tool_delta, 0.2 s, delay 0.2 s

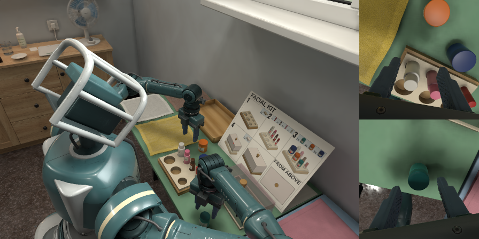R 94 742 510, 0 100 0, 82 0 -58, 51. L 51 702 850, -1 100 1, 66 1 -76, 54. Base. Camera 823, 0 59 81, 100 -1 0

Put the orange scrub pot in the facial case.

R500500500 L545509512500500536506 B500500500
